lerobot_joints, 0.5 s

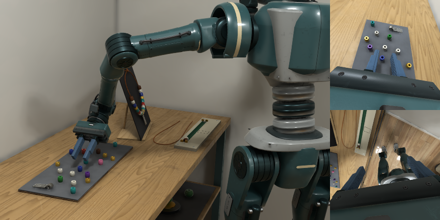R joints 97 4 -73 110 103 -103 108, 284 49 361, 0 0 -100, 0 -100 0, 110. L joints -12 83 -35 85 57 -92 -24, 115 654 55, -68 45 -57, 56 83 -2, 31. Torso joints 495. Base. Camera -1216 732 601, 93 -24 -28, -24 -97 4
{"right_j1.pos": 97.1, "right_j2.pos": 4.3, "right_j3.pos": -73.3, "right_j4.pos": 110.1, "right_j5.pos": 102.9, "right_j6.pos": -103.5, "right_j7.pos": 108.5, "right_grip.pos": 100, "left_j1.pos": -11.6, "left_j2.pos": 82.5, "left_j3.pos": -35.4, "left_j4.pos": 84.6, "left_j5.pos": 57.0, "left_j6.pos": -91.9, "left_j7.pos": -24.4, "left_grip.pos": 28, "t1.pos": 495.4, "forward.pos": 0.0, "left.pos": 0.0, "turn_left.pos": 0.0}

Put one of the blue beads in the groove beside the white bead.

{"right_j1.pos": 97.1, "right_j2.pos": 4.3, "right_j3.pos": -73.3, "right_j4.pos": 110.1, "right_j5.pos": 102.9, "right_j6.pos": -103.5, "right_j7.pos": 108.5, "right_grip.pos": 100, "left_j1.pos": -10.0, "left_j2.pos": 77.9, "left_j3.pos": -36.1, "left_j4.pos": 81.3, "left_j5.pos": 52.8, "left_j6.pos": -92.4, "left_j7.pos": -24.8, "left_grip.pos": 28, "t1.pos": 495.3, "forward.pos": -0.1, "left.pos": 0.0, "turn_left.pos": 0.0}
